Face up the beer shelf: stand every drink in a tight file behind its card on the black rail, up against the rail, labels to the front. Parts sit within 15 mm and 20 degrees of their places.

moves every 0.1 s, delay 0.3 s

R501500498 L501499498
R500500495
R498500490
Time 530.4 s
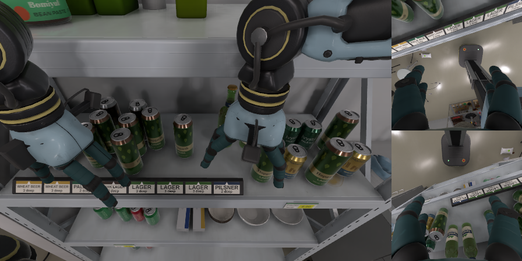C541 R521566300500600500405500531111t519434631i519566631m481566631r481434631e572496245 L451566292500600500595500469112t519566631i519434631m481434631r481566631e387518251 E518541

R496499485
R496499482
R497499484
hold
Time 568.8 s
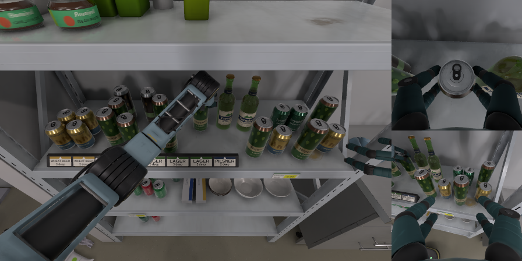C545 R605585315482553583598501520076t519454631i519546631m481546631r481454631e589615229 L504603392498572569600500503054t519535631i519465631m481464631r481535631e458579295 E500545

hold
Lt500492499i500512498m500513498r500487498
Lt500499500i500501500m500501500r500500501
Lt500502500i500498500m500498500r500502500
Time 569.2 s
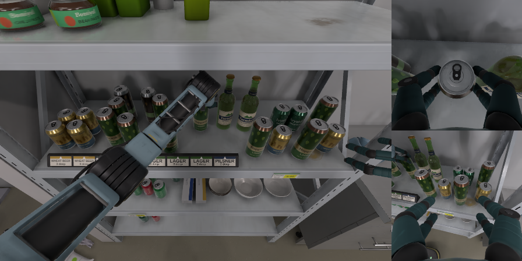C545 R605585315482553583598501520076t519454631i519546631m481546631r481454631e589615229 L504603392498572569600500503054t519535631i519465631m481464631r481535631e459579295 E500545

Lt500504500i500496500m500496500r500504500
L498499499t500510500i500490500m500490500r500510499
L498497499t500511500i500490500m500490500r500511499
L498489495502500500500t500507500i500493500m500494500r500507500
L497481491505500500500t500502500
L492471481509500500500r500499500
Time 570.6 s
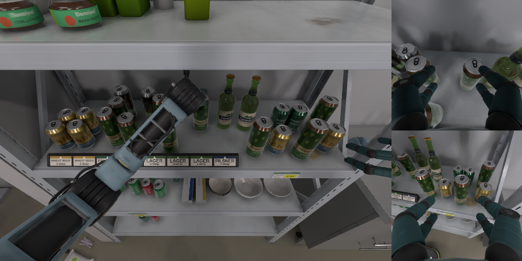C545 R605584315482553583598501521076t519454631i519546631m481546631r481454631e589615229 L492589378497557582600499504076t519547631i519454631m481454631r481546631e441593290 E500545

L463500506500488500500
L478500504500492500500
hold
hold
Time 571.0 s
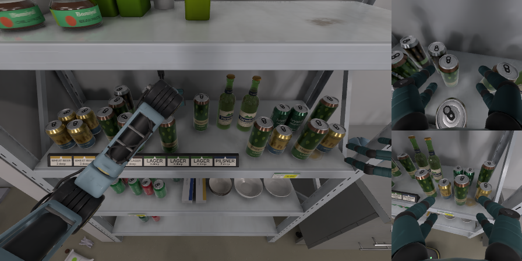C545 R605585315482553583598501520076t519454631i519546631m481546631r481454631e589615229 L471588376484556581598499520076t519547631i519454631m481454631r481546631e432597287 E500545

L498499499
hold
hold
L497503506497500500500
L495508513495500499500
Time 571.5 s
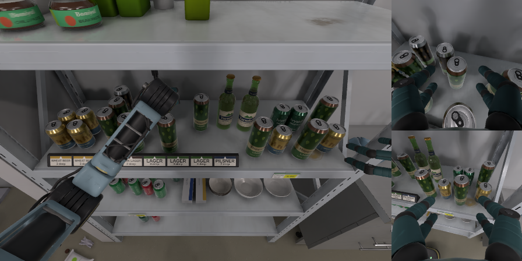C545 R605585315482553583598501520076t519454631i519546631m481546631r481454631e589615229 L467588377479556580597500525076t519547631i519454631m481454631r481546631e431597287 E500545

L493514522492500498500
L491520527490500497500
L491526528489500497500
L491528526491500497500
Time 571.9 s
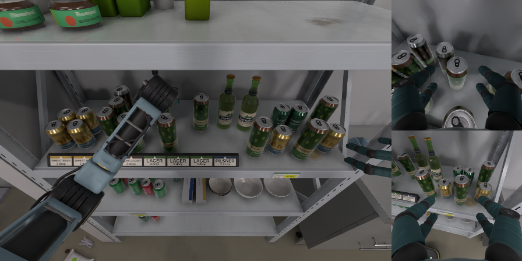C545 R605585315482553583598501520076t519454631i519546631m481546631r481454631e589615229 L467589379479558578597500525076t519547631i519454631m481454631r481546631e431596288 E500545

L493526519493500498500
L495520511
L497512504
L498506501
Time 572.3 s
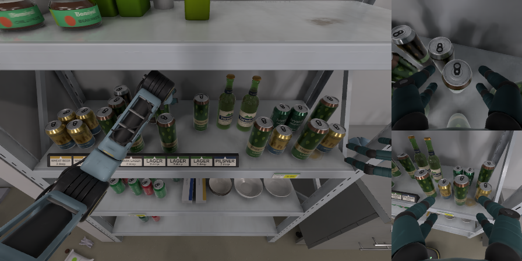C545 R605585315482553583598501520076t519454631i519546631m481546631r481454631e589615229 L464599389481569570597500526076t519547631i519454631m481454631r481546631e435592291 E500545

hold
hold
hold
Lt500493500i500506500m500506500r500494500
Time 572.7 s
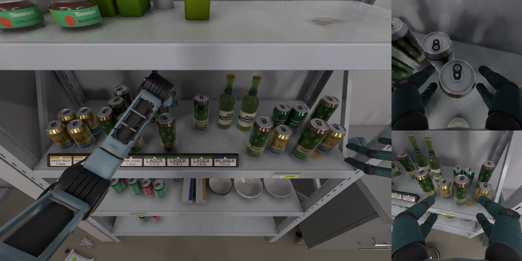C545 R605585315482553583598501520076t519454631i519546631m481546631r481454631e589615229 L463603391482571568597500526076t519547631i519454631m481454631r481546631e436591292 E500545

Lt500487500i500512500m500512500r500488500
Lt500487500i500512500r500488500
Lt500495500i500510500m500511500r500489500
Lt500501500i500505500m500500499r500495500
Lt500493499i500510499m500510499r500490499
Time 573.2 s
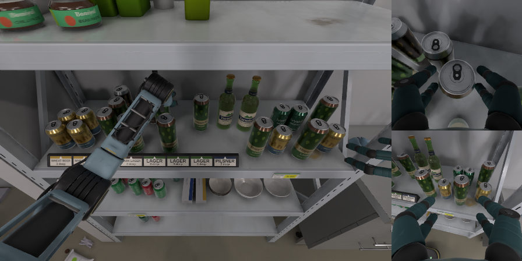C545 R605585315482553583598501520076t519454631i519546631m481546631r481454631e589615229 L463603391482571568597500526071t519543631i519456631m481456631r481544631e436591292 E500545

L498499498t500485497i500520496m500521496r500479496
Lt500478496i500529493m500530493r500470493
Lt500480496
L499497498499500499500i500529492
L499495499t499482496m500530492
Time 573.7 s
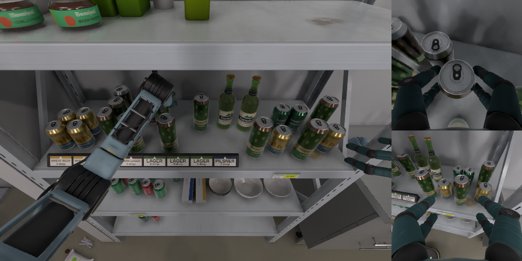C545 R605585315482553583598501520076t519454631i519546631m481546631r481454631e589615229 L463603391482571568597500526054t519535631i519465631m481464631r481536631e436591292 E500545

L499492499499500499500e499493504
L499490499499500499500
hold
L499495498t499487497i500521494m500527493r500473493
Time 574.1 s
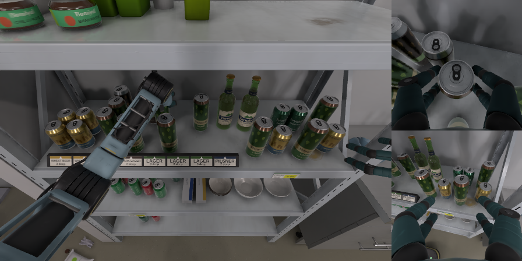C545 R605585315482553583598501520076t519454631i519546631m481546631r481454631e589615229 L463603391482571568597500526052t519534630i519465631m481464631r481535631e436591292 E500545

Lt499492499i500514497m500523495r500476495
Lt500499501i500504500m500518497r500480497
Lt500504501i500496501m500514498r500485498
Lt500506501i500493501m500510499r500488499
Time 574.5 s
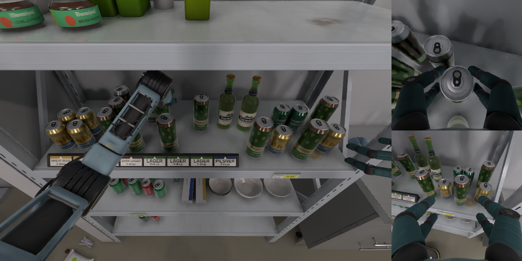C545 R605585315482553583598501520076t519454631i519546631m481546631r481454631e589615229 L463601391483572567597500526038t519527629i519473630m481464631r481537631e436589293 E500545

Lt500502500i500497500m500505499r500494499
L498501498t500497499i500503499m500501500r500499500
L498500498t500498499i500502499m500499500r500502500
L499499498t500501500i500499500m500497500r500504500
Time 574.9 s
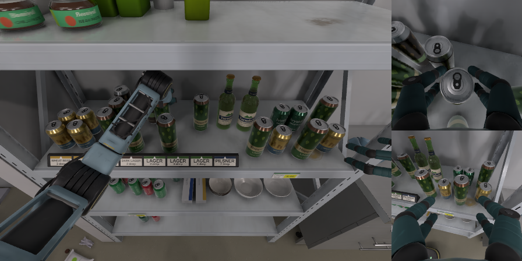C545 R605585315482553583598501520076t519454631i519546631m481546631r481454631e589615229 L463600392483572567597499526039t519528630i519473630m481463631r481538631e436589293 E500545

Lt500513501i500487501m500490500r500510500
L499498498t500517501i500483501m500489500r500511500
L499495497501500501500t500513501i500486501m500494500r500505500
L500489495502500501500i500493500m500502500r500498500
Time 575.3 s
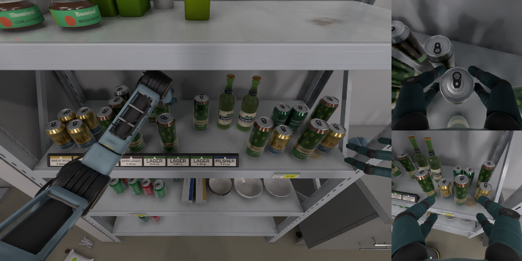C545 R605585315482553583598501520076t519454631i519546631m481546631r481454631e589615229 L463600391483572567597500526039t519528630i519472630m481461631r481540631e436589293 E500545

L501482489505500502500t500501500i500498500m500505500r500494500
L503476481509500502500t500499500
L506475471512500503500
L509477462513500503500
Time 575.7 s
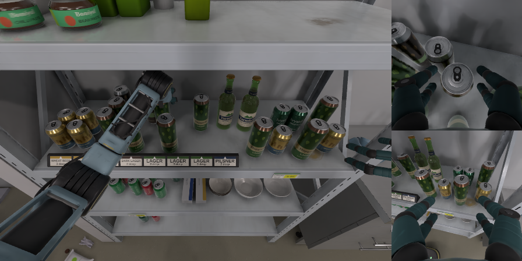C545 R605585315482553583598501520076t519454631i519546631m481546631r481454631e589615229 L464599391482572568597500526070t519543631i519458631m481453631r481548631e436589293 E500545

L509483461511500503500e488517486
L508490466508500502500
L505496477
L502499487
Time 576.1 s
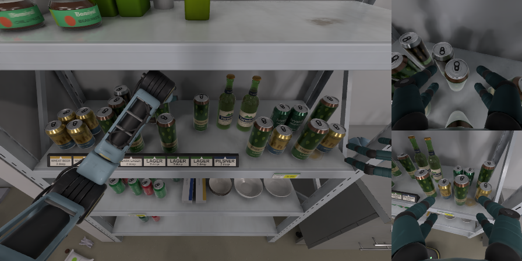C545 R605585315482553583598501520076t519454631i519546631m481546631r481454631e589615229 L466591383480562576597500525069t519543631i519457631m481457631r481543631e433593290 E500545

hold
hold
L499499499
hold
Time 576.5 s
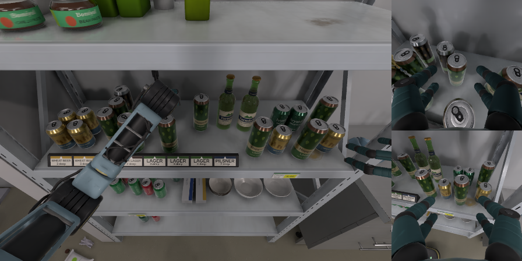C545 R605585315482553583598501520076t519454631i519546631m481546631r481454631e589615229 L468588375480556580597500525069t519543631i519457631m481457631r481543631e430597287 E500545

L498500500t500505500i500496500m500496500r500504500
L497503506498500500500
L494507515495500499500
L492513525492500498500
L490519532490500497500
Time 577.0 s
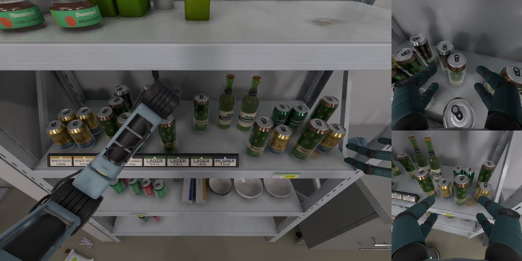C545 R605585315482553583598501520076t519454631i519546631m481546631r481454631e589615229 L468588374479556580597500525070t519543631i519457631m481456631r481543631e431597287 E500545

L489524534490500497500
L490527532491500497500
L492526524493501498500
L494522515496501498500
